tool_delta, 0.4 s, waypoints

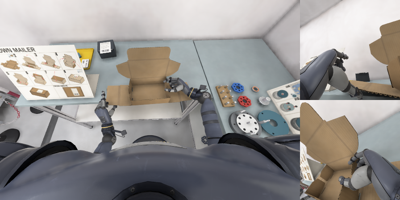R 99 533 354, -98 21 -7, -9 -7 99, 26, tips 27 20 124, 19 79 126, 6 44 72, -10 41 64, -21 39 58. L -228 535 267, 9 16 98, 36 91 -18, 73, tips 15 14 122, 15 -106 124, 6 -44 74, -10 -40 66, -21 -39 59. Base. Head -2 64. Camera 1448, 0 90 44, 100 0 0

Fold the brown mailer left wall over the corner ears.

R486498503501499502513t488489500i496503500m500500500r500500501l500500500 L548476502505511493497t500497501i500500500m500500500l500500499 B500500500
